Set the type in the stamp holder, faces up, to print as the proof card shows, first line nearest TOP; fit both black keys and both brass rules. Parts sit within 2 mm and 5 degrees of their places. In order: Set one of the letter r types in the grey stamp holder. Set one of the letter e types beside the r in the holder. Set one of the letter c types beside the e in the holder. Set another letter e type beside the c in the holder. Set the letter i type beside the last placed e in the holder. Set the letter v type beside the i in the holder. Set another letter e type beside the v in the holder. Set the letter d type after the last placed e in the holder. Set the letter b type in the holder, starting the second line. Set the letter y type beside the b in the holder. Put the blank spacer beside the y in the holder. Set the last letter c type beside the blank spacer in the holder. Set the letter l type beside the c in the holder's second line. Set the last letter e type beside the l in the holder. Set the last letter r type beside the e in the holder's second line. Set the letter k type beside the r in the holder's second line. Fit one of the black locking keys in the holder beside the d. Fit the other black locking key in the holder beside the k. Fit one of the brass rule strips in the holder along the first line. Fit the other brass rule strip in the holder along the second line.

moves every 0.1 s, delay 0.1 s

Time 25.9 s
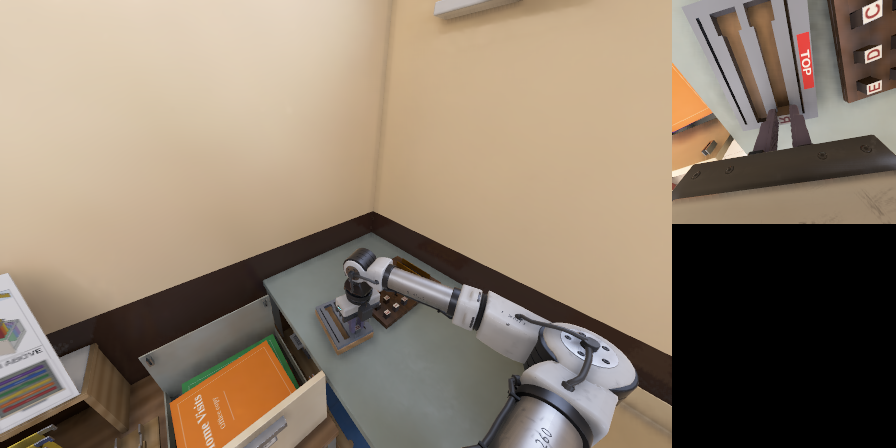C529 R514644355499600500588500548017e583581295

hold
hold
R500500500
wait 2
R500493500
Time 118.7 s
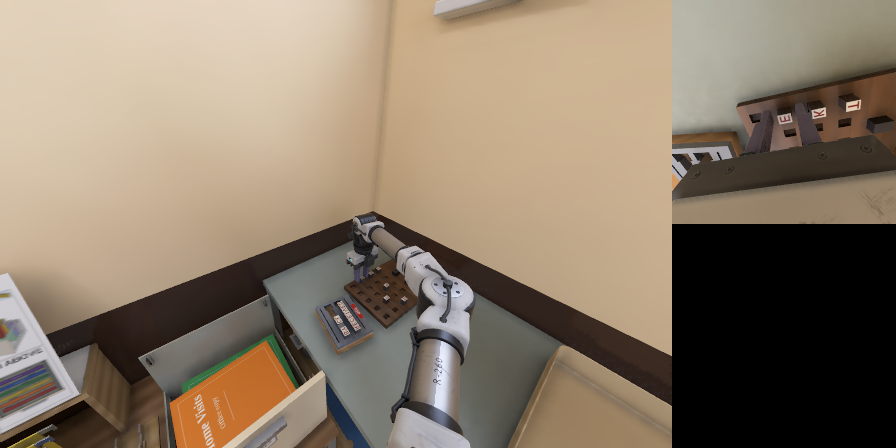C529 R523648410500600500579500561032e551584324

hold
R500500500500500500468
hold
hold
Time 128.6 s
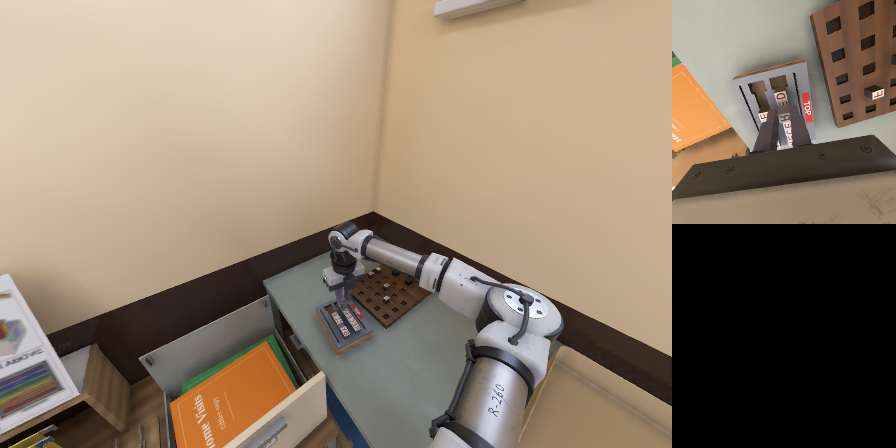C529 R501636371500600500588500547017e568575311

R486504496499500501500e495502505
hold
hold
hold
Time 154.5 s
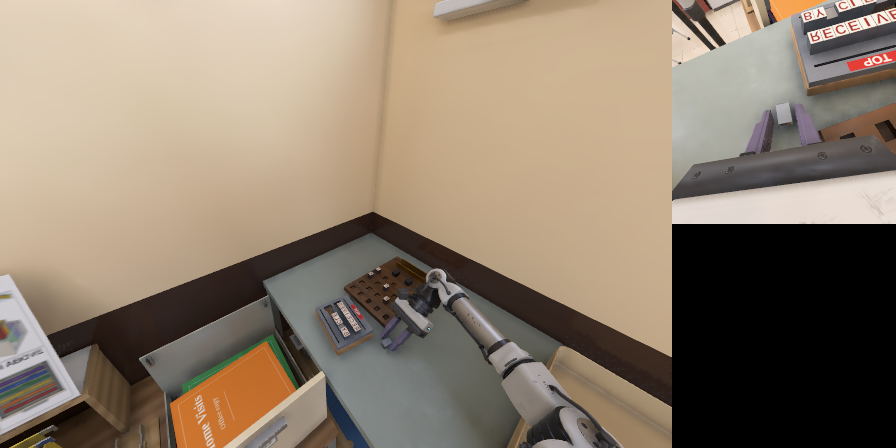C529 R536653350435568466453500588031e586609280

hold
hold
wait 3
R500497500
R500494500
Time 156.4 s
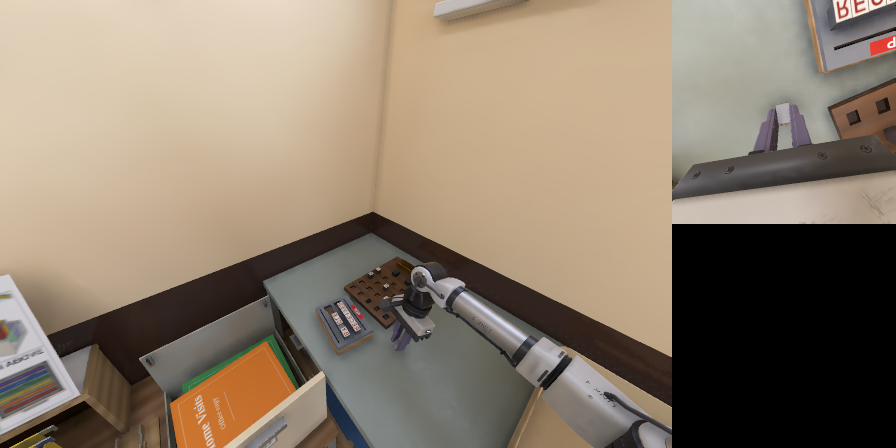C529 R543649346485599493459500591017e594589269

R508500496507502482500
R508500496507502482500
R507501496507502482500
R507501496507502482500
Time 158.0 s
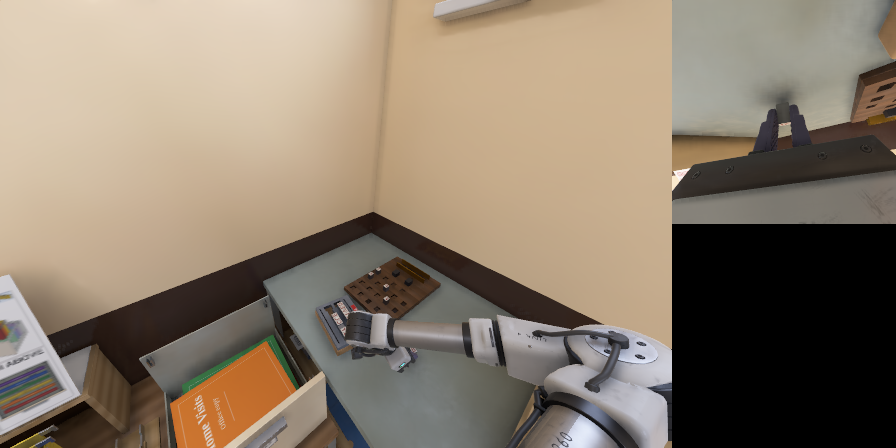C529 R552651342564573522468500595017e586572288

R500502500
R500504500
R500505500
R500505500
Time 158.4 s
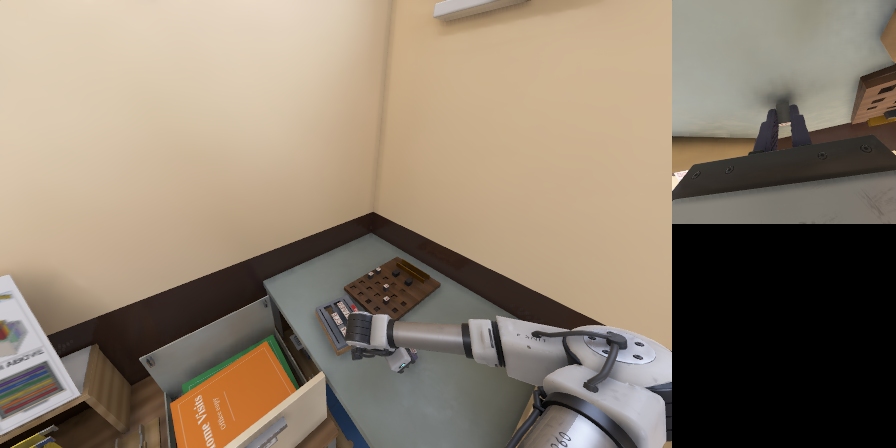C529 R552652342564573522468500595017e586572288

hold
R500500500
hold
hold
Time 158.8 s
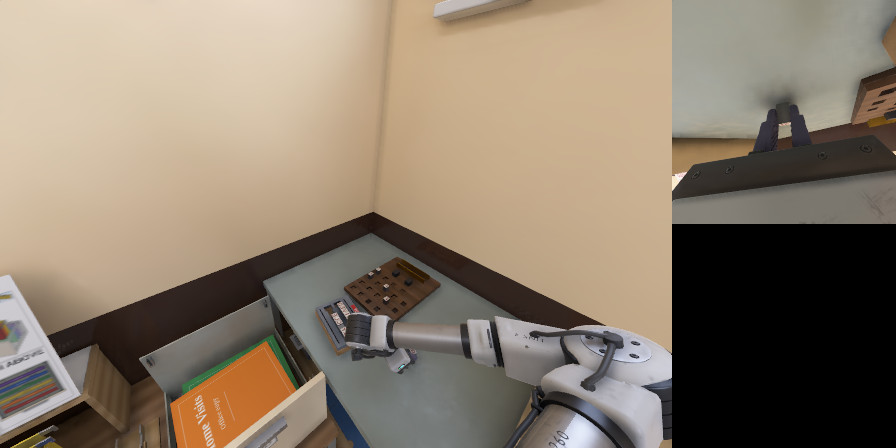C529 R552653342564573522468500595017e586573288

hold
hold
hold
R500500499500500500515
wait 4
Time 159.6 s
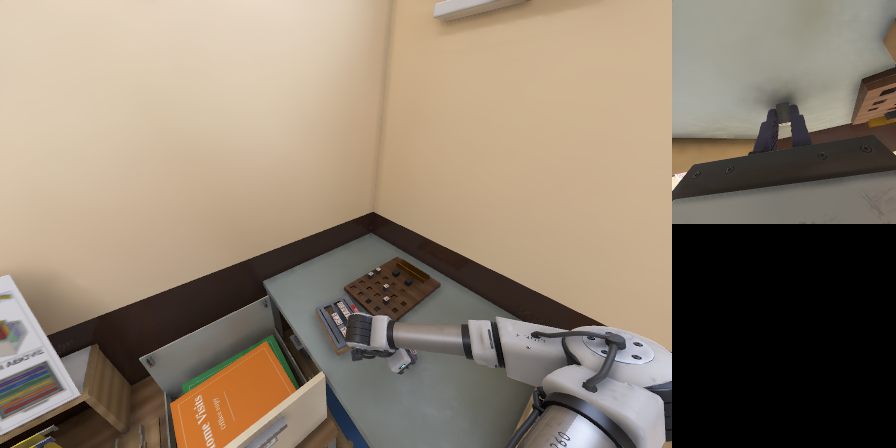C529 R552653342564573522468500595022e586573288

hold
R500500500499500500500
R501500500498500503500
R501499501497500507500
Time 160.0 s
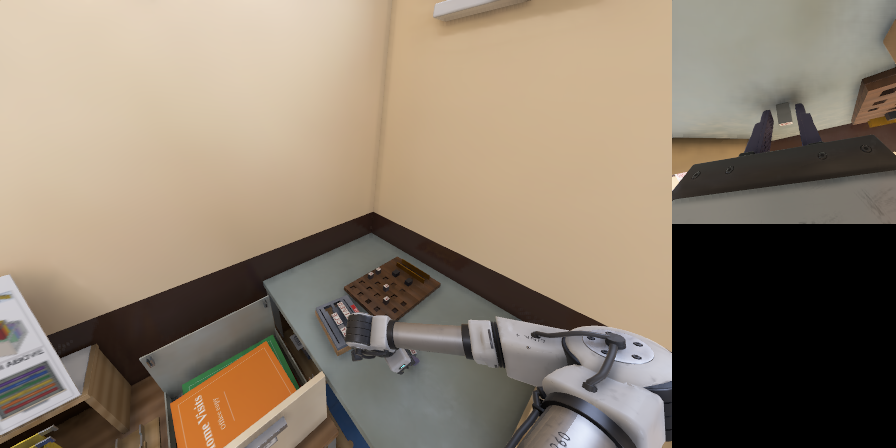C529 R552653341564573522468500595032e586573288

R502498500496500511500
R502498500495500514500
R502498501495500516500
R501498501495500517500
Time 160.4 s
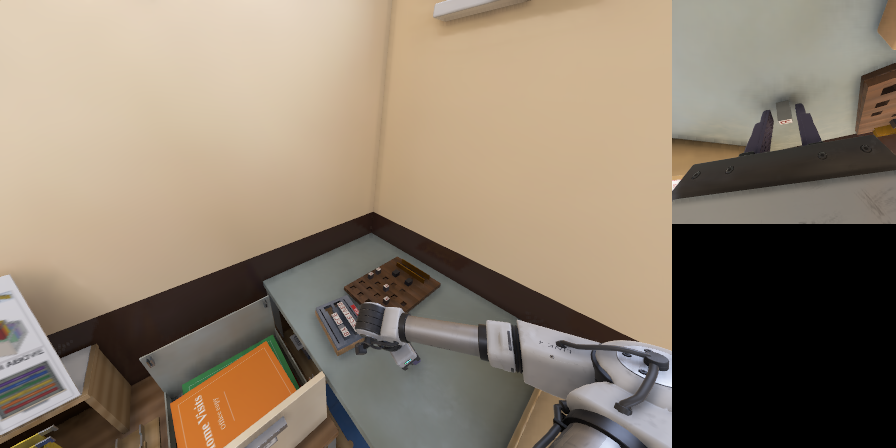C529 R553652342550585516468501595032e591572278

R501498500495500516500
R501499500495500516500
R502499501495500516500
R502499501495500516500
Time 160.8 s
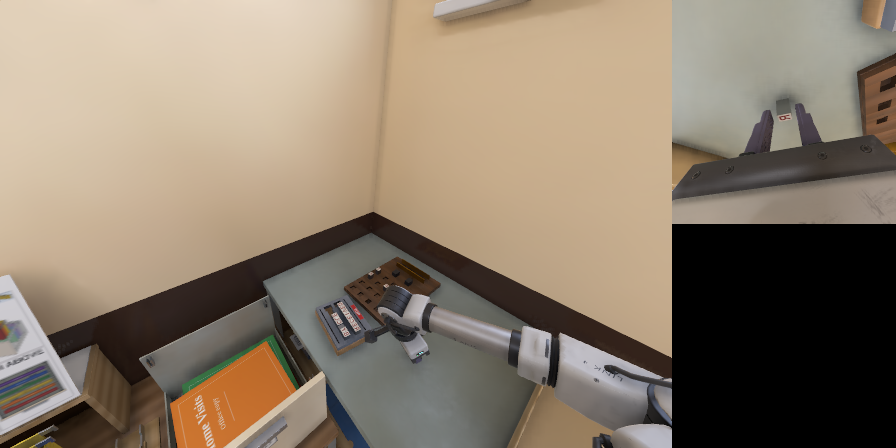C529 R553652342529595509468501595032e594574269

R502500500495500516500
R502500500495500516500
R501500500496500513500
R500500500497500509500
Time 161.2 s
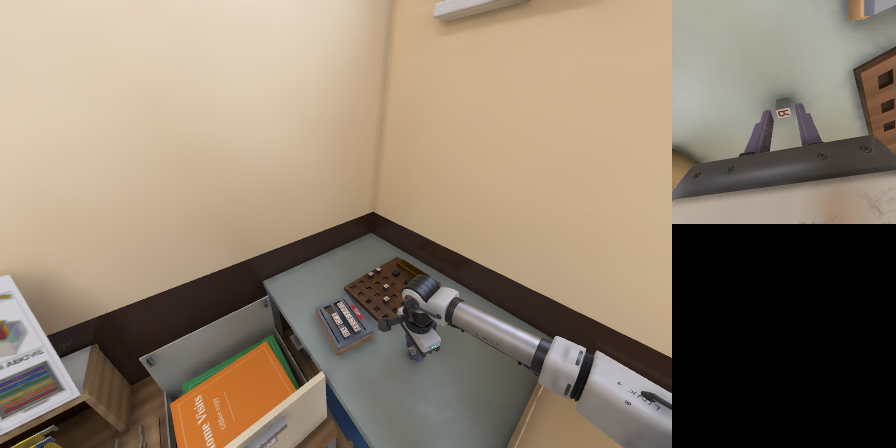C529 R554651342508600503468500595032e595578264

R500500500
hold
hold
R499502500
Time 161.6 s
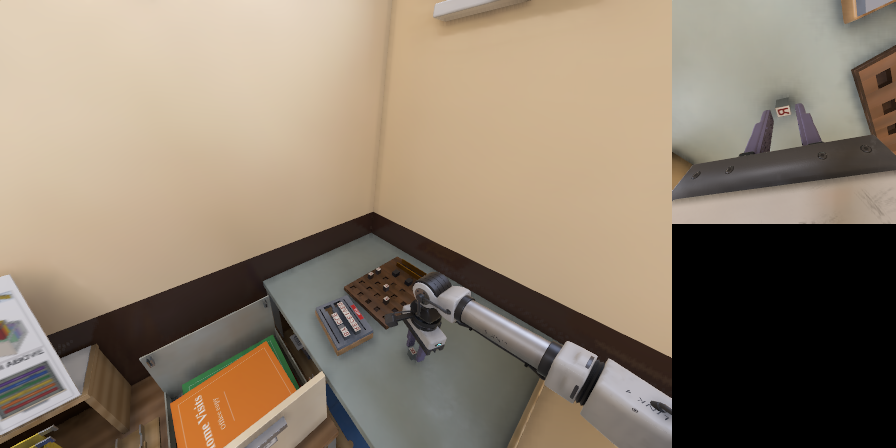C529 R554651342500600500468500595032e596580263

R498503500
hold
R499501499
R500501499
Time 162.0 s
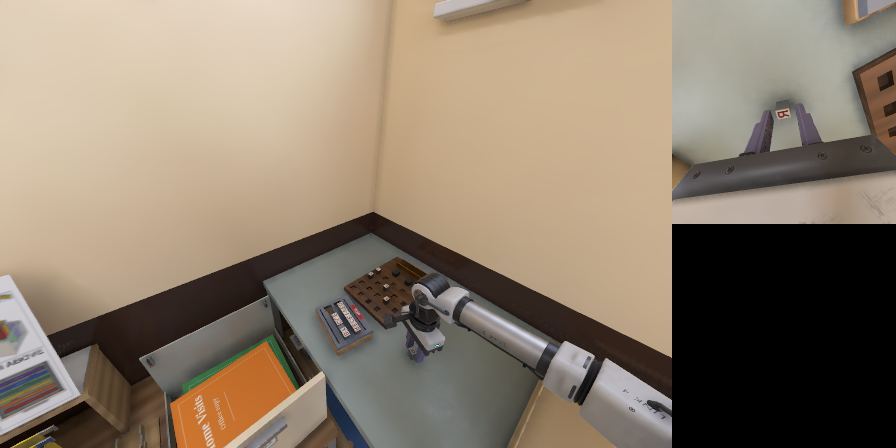C529 R553652342501600500468500595032e596580263

R500501500
hold
R500500500500500500468
R500500500
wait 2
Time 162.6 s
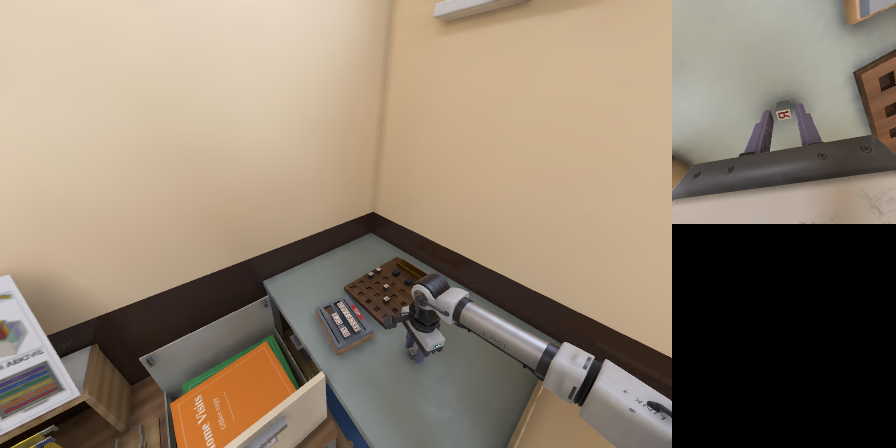C529 R553652342501600500468500595032e596580263

hold
hold
hold
hold
R500493500
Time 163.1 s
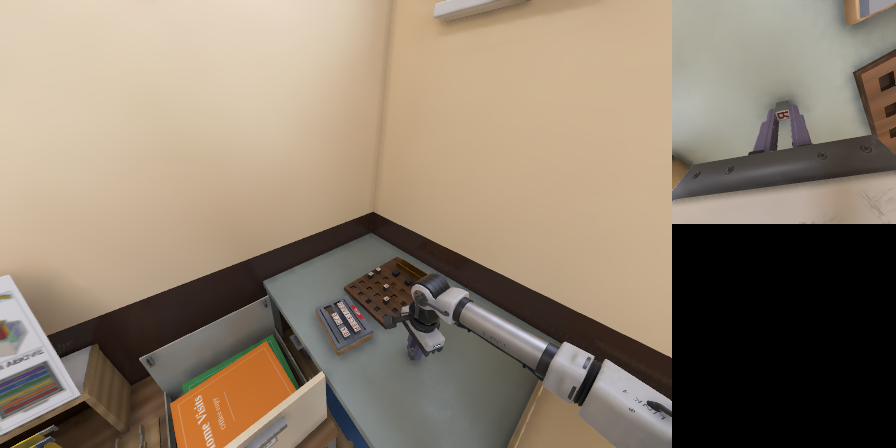C529 R553652342501600500468500595017e596580263

R500485500e500497499
R499476501
R495471503500498500500
R483470508499490500500
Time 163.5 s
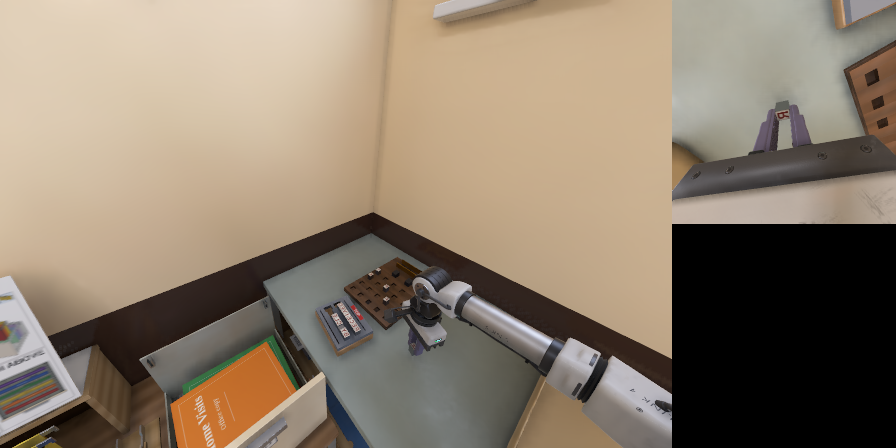C529 R552644343501600500467500594017e595577263

R470474514499480500500
R464485518500470500500
R463495519500463501500
R465500517500460501500
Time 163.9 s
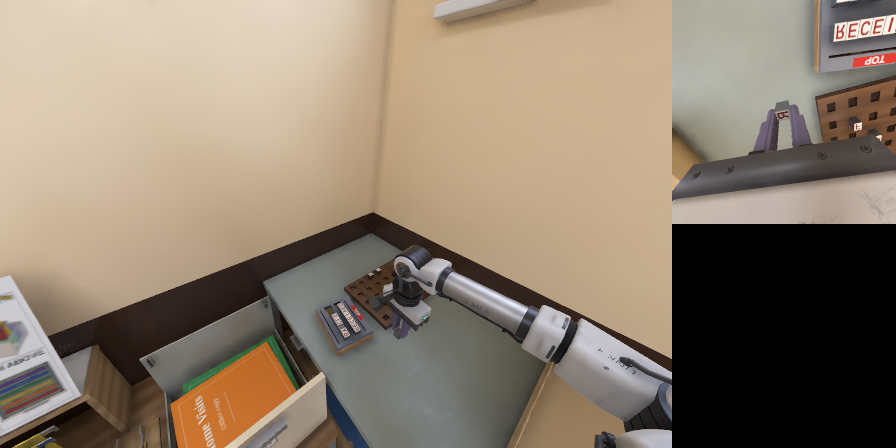C529 R541637348501600500438501578017e593574272

R468501516500459500500
R469501515500459500500
R469501515500459500500
R469501516500458501500
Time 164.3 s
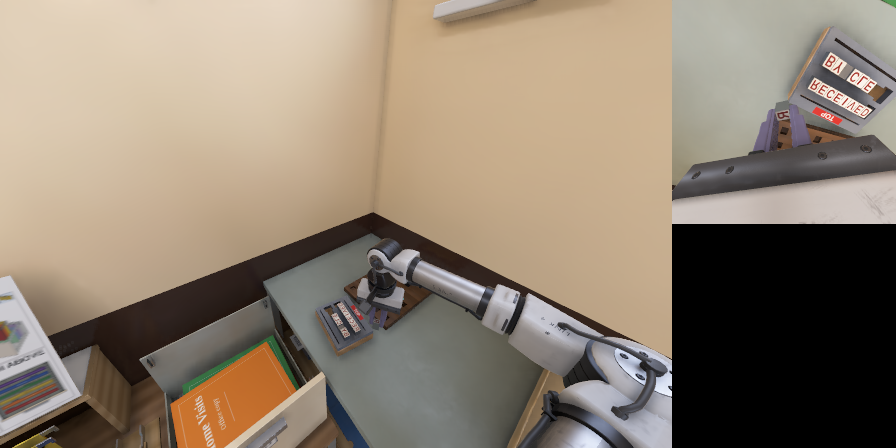C529 R525637355500600500402500522017e586575289

R468501517500458501500
R464501518500459500500e479507532
R460501519500462500500
R460502519500474500500
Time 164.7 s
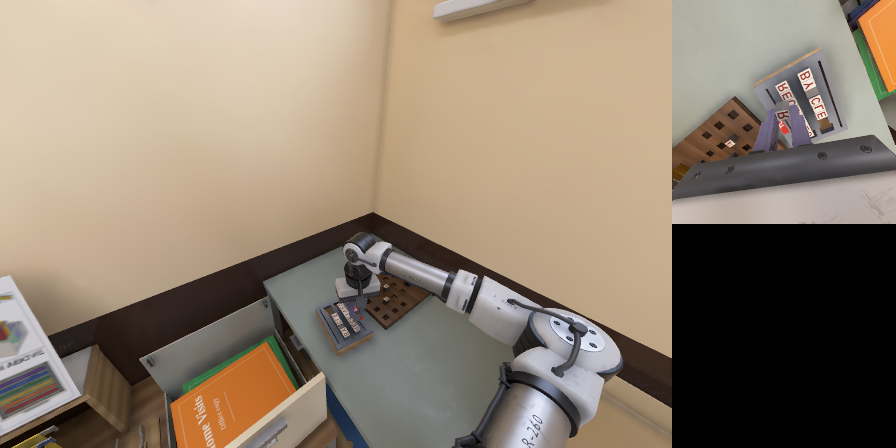C529 R510637363500600499407500463017e577577302

R463503518500487500500
R471504514
R479504510
R488503506
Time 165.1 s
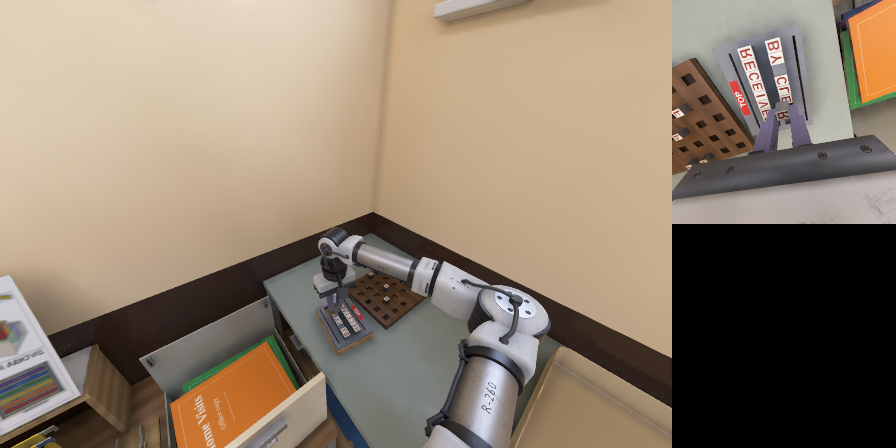C529 R498638369500600499412500453017e569578311

hold
R500500500
hold
R500500500500499500500
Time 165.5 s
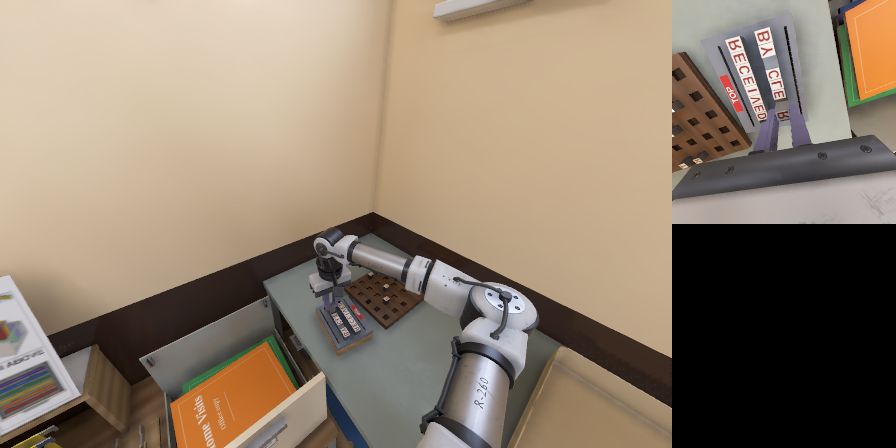C529 R496639370500600499412500453017e567578313

R500500500
R500501500
R501503500501500501500
R501505501502500501500
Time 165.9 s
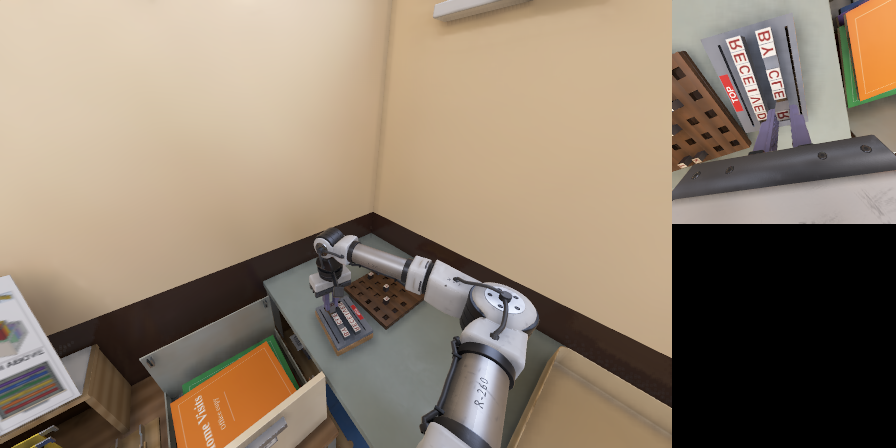C529 R496639370499600500412499452017e567579313

R501506501
R501506501
R500506500
R500506500
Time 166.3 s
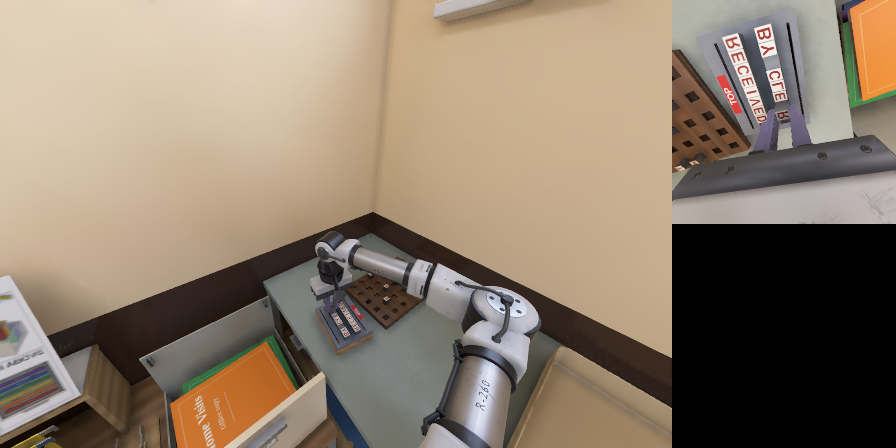C529 R496642370499600501412500452017e567580312

R500506500
R500505500
R500505499
R501505498
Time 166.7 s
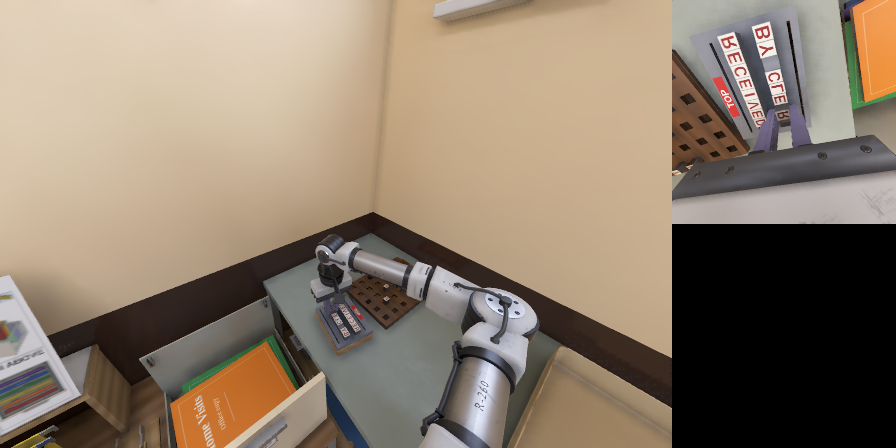C529 R496644370499600501412500452017e567581312

R501505498
R501505498
R501504499500500500510
R500503499500500500507
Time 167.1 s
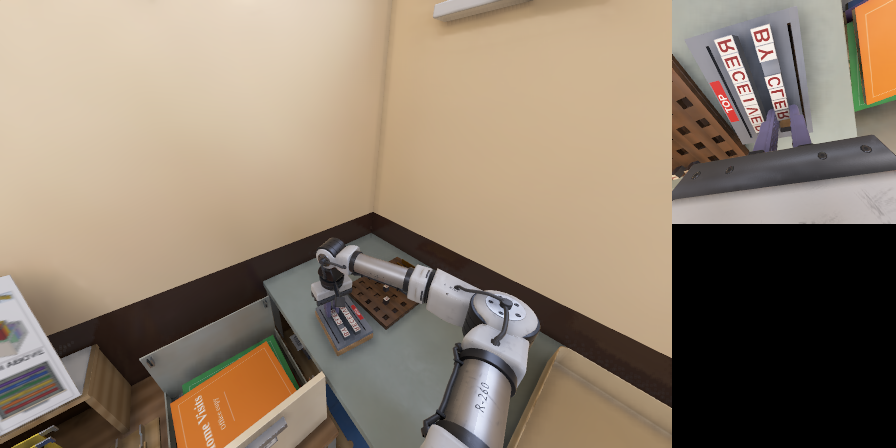C529 R497646369499600501412500452017e568582312

hold
R500501500
hold
hold
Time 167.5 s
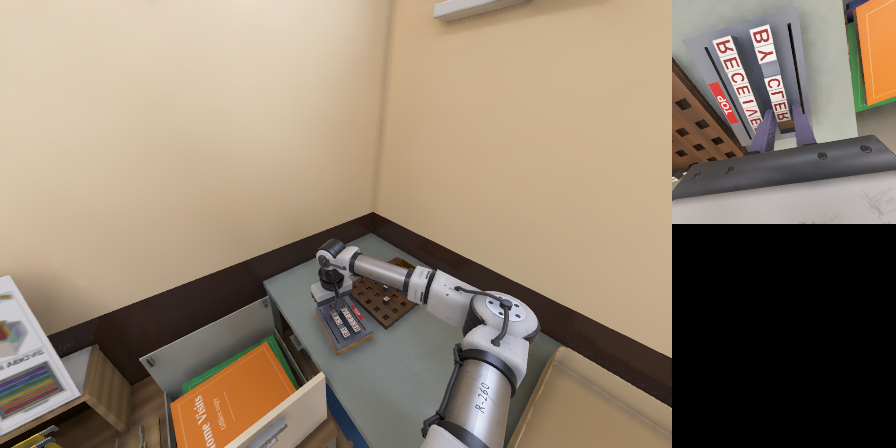C529 R497647369499600501412500452024e568582312

R500491500
R501483501
R505478507
R511479515500503500508
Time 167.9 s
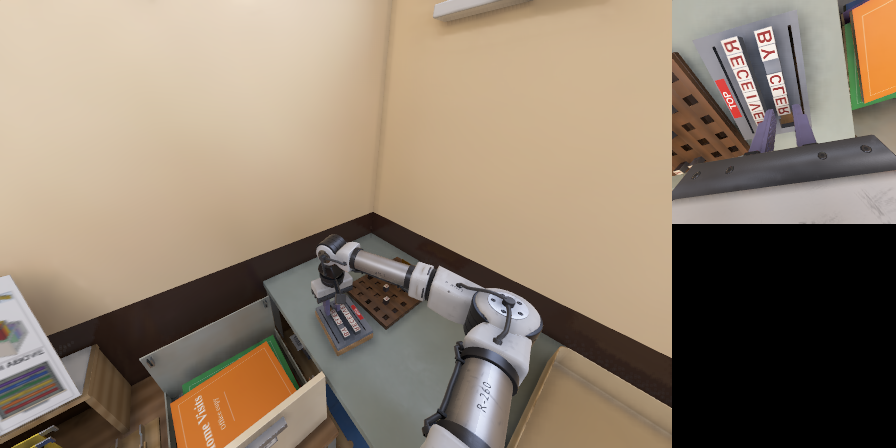C529 R497641370499600501412500452024e568579312

R516487522500515500500
R519496526500529500500
R519501524500539500500
R516502521500542500500
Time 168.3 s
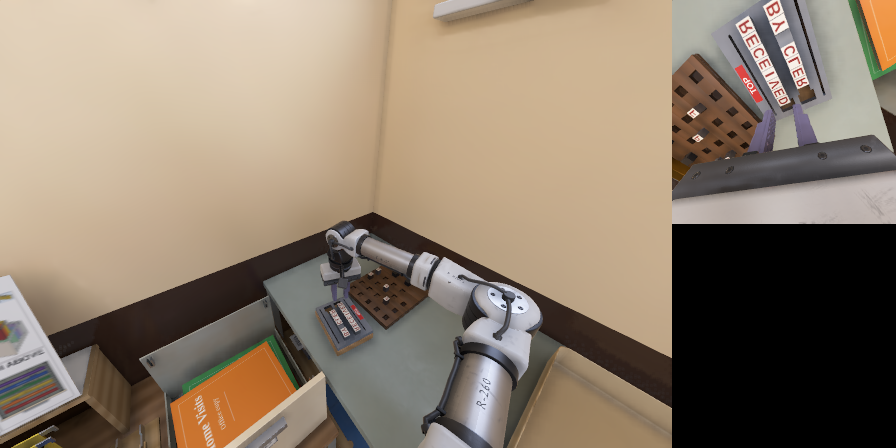C529 R505638380499600501401499487032e567578313

R513502518501543500500
R512501516501543500500
R512501515500543500500
R511502515500543500500
